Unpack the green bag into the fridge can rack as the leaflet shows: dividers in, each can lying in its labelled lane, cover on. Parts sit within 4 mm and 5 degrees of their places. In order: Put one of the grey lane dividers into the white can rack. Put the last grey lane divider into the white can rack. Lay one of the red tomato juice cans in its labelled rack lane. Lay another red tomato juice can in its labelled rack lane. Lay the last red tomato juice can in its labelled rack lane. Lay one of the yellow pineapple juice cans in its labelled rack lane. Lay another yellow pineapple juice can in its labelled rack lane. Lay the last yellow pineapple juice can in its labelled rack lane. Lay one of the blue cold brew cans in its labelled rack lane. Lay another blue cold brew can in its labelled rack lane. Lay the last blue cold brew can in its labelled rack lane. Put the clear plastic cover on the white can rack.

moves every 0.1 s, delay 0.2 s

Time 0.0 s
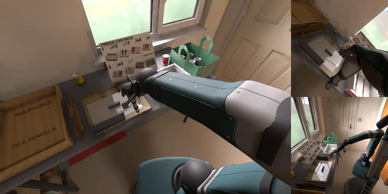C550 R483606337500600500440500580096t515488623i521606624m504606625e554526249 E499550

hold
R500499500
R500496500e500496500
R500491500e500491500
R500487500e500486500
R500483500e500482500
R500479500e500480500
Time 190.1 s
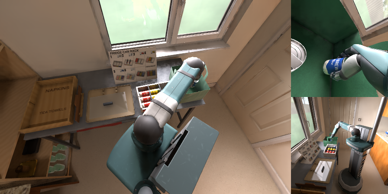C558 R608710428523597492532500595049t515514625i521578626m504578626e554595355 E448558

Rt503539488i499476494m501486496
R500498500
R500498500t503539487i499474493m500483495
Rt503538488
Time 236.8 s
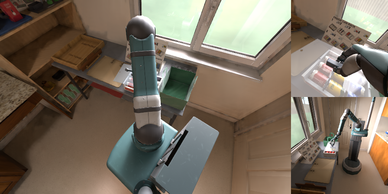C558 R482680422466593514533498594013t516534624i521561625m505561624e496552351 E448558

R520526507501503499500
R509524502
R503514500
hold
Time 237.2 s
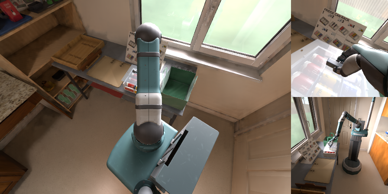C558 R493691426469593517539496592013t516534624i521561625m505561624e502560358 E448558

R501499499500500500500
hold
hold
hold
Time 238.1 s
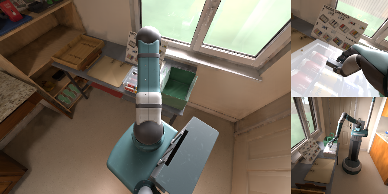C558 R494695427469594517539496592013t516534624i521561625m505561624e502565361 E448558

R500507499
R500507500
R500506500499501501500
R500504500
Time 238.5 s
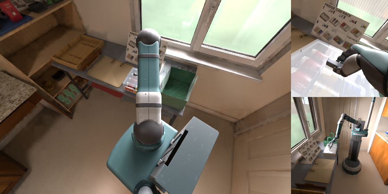C558 R494698427470594517538496592013t516534624i521561625m505561624e502568362 E448558

R500501500500500500500
hold
hold
R501500500t502512496i499492497m500496498
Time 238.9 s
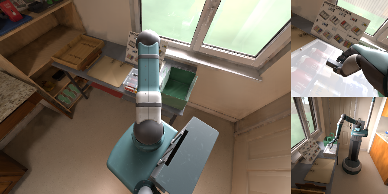C558 R494700427469594516539497592013t516534624i521561625m505561624e502569363 E448558

Rt499500500i500499500m500499500
Rt500498500i500502500m500502500
Rt500496500i500504500m500504500
Rt500493500i500507500m500508500
Rt500492500i500507500
Rt500495500i500504500m500503500
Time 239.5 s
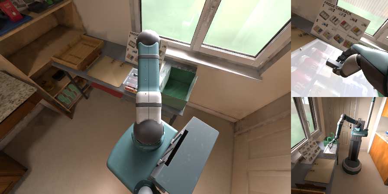C558 R494700427469594516539497592019t516530624i521564625m505564625e502570363 E448558

Rm499501500
R500494500t500495500i500505500m499505500
R500483500
R500469499t500489500i500512500m500511500
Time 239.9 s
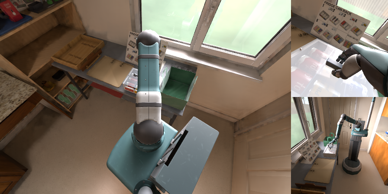C558 R494700427469594516539497592030t515524624i521569625m504569625e503570363 E448558

R500455500t500479500i500521500m500521500
R499448500t500480500i500519500
R499447500m500513500
R499452500
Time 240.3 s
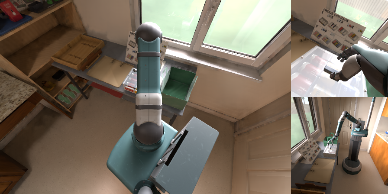C558 R494685427469594517539496592063t515508625i521586626m504586625e503559357 E448558

R500462500
R500477500
R499490501
R499498501
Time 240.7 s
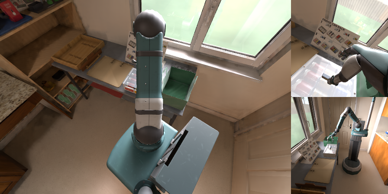C558 R494666427469594517539496592080t515499624i521594625m504594625e503545345 E448558

hold
hold
hold
hold
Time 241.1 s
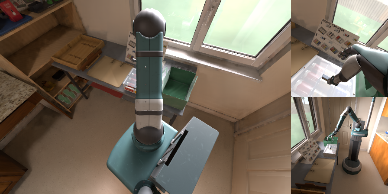C558 R494665427469594516539497592080t515499624i521594625m504594625e503544344 E448558

hold
hold
hold
hold
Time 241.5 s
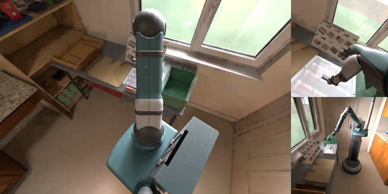C558 R494665427469594516539497592080t515499624i521594625m504594625e503544344 E448558

hold
hold
hold
hold
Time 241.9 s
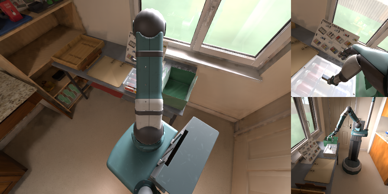C558 R494665427469594516539497592080t515499624i521594625m504594625e503544344 E448558

done
